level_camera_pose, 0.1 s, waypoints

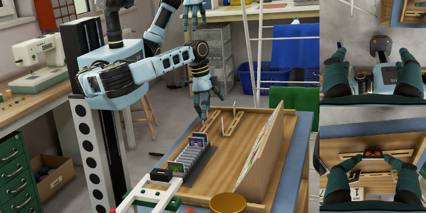R 114 500 1255, 12 99 -7, 47 0 88, 42, tips 19 -29 131, 19 30 131, -19 92 115, -19 -92 115. L 115 250 1585, 0 100 0, -41 0 -91, 112, tips 19 66 131, 19 -66 131, -19 -66 131, -19 66 131. Base. Camera 560, -4 35 94, 99 12 0
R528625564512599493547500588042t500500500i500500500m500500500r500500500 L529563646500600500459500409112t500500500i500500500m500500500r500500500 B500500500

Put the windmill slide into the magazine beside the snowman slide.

R528623564512599493547500588027t500507499i500488498m500499501r500501501 B500499500
